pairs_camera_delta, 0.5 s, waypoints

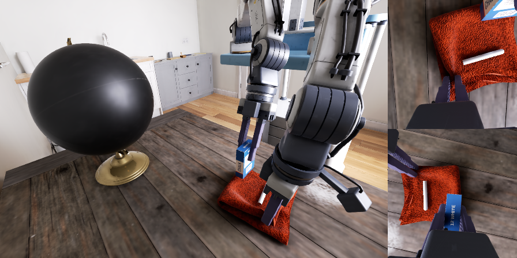R 134 64 465, -17 97 19, -73 -26 64, 22. L 156 180 372, -3 82 58, 71 -39 58, 8. Camera 381, -9 -88 -46

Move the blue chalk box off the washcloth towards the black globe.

R: position x=-48 y=-19 z=+27 rotation rx=+0.1 ry=+0.4 rz=+0.2 grip=-3 | L: position x=+0 y=+0 z=+0 rotation rx=+0.6 ry=-1.4 rz=+0.3 grip=-1
